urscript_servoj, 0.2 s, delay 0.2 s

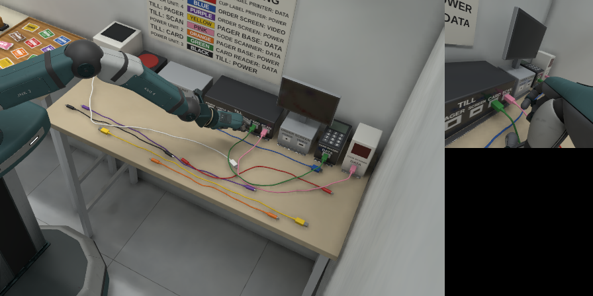R joints -45 64 73 -10 32, 579 569 926, 2 47 -88, 92 33 19, 29, tips 16 17 108, 16 77 108, 7 44 74. Torso joints 711. Base. Camera 1001 -460 2039, -28 61 -74, 88 47 6
servoj([-0.7905, 1.1111, 1.2677, -0.1794, 0.5619])
rq_move(179)
set_thumb([0.016, 0.017, 0.108])
set_index([0.016, 0.077, 0.108])
set_middle([0.007, 0.044, 0.074])
set_torso([0.711])
set_base([0.000, 0.000, 0.0000])

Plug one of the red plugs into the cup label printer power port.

servoj([-0.8028, 1.0615, 1.3646, -0.1568, 0.0744])
rq_move(227)
set_thumb([0.018, 0.030, 0.107])
set_index([0.018, 0.065, 0.108])
set_middle([0.006, 0.043, 0.073])
set_base([0.000, 0.000, 0.0004])
